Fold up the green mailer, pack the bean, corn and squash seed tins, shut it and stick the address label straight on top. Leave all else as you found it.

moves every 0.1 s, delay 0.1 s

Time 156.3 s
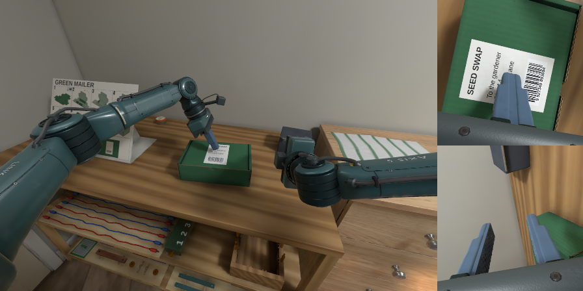C533 R549574355513535593495594466040e606524277 L501588383542591494486500401000e432546325 E515533

R500499500 L504509524
L502518514
L500515507
L500507503
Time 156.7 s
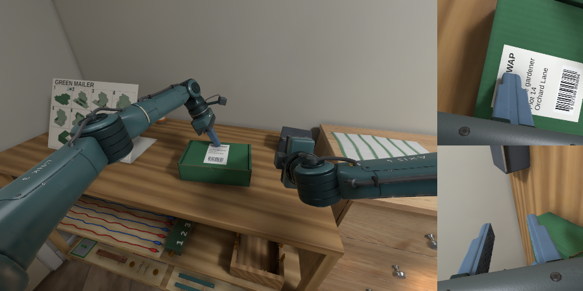C533 R549573355514535593495594466040e606524277 L503592392542590494485500401000e447546327 E515533

hold
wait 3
R500501502
R500502502
R500502502
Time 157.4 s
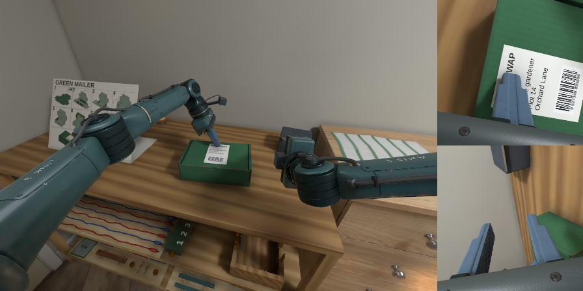C533 R549573355514534593495594466040e606524277 L503592392542590494485500401000e448546327 E515533

hold
hold
L497486501500500502540
L492466500
